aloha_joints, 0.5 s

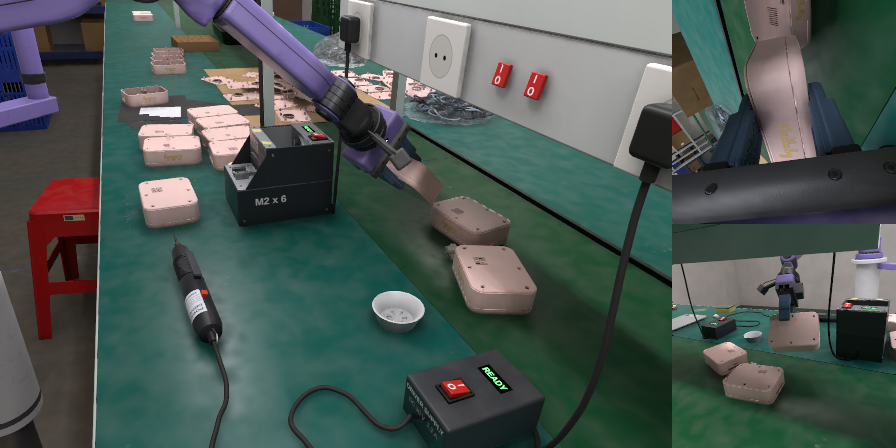R joints 31 -72 74 56 -102 -19 0, 570 413 132, 32 69 -65, -34 -56 -75, 42. Camera 755 -351 441, -32 82 -47, 92 39 4
[0.546, -1.259, 1.293, 0.969, -1.775, -0.326, -0.001, 0.44]

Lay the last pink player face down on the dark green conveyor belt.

[0.357, -1.111, 1.706, 0.417, -1.562, -0.492, -0.283, 0.40]
